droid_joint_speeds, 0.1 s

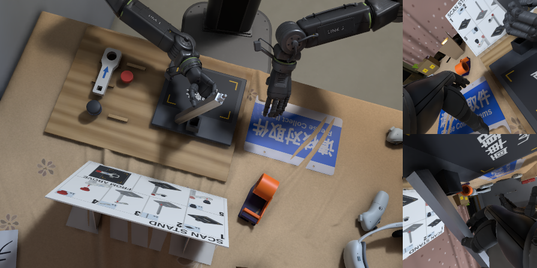R joints 73 54 -93 115 -41 -38 -4, 609 -135 158, 91 -10 39, 24 91 -34, 16, tips 11 25 104, 19 52 106, 4 54 106, -10 42 100, -24 47 92. L joints 114 29 -112 108 69 -68 85, 542 63 118, 0 0 -100, -100 0 0, 81, tips 13 10 103, 18 -89 104, 3 -90 105, -11 -90 102, -24 -88 86. Torso joints 546. Base. Camera 1013 -186 1164, -31 6 -95, -8 99 9

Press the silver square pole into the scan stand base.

[0.00, 0.00, 0.00, 0.00, 0.00, 0.00, 0.00, 0.99, 0.000, 0.000, 0.000, 0.000, 0.000, 0.000, 0.000, 0.000, 0.000, 0.000, 0.000, 0.000, 0.000, 0.000, 0.000, 0.00, 0.00, 0.00, 0.00, 0.00, 0.00, 0.00, 0.00, 0.000, 0.000, 0.000, 0.000, 0.000, 0.000, 0.000, 0.000, 0.000, 0.000, 0.000, 0.000, 0.000, 0.000, 0.000, 0.000, 0.000, 0.000, 0.00]
